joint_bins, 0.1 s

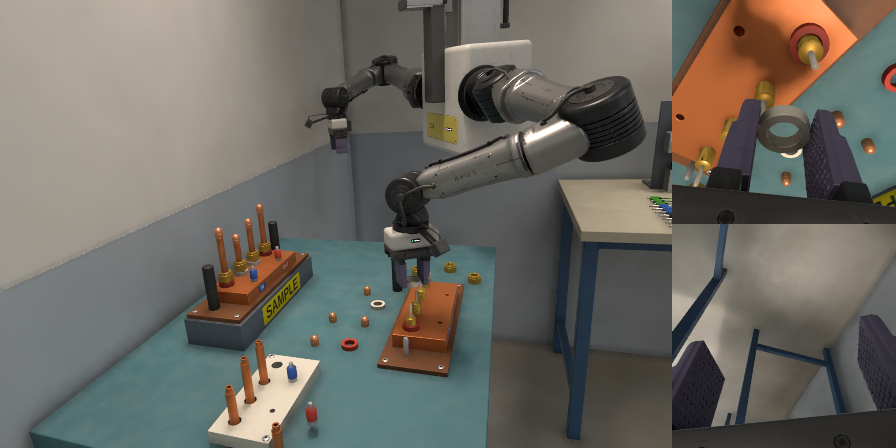R joints 5 102 -13 138 -87 76 -135, 308 -399 278, 0 0 -100, 0 -100 0, 94. L joints 57 87 -84 125 72 -69 -48, 332 430 130, 0 1 -100, 100 0 0, 33. Torso joints 455. Base. Camera 605 1237 519, -15 -94 -30, -98 18 -8

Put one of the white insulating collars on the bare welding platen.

128 128 128 128 128 128 128 255 126 127 126 129 124 130 132 0 128 128 128 128
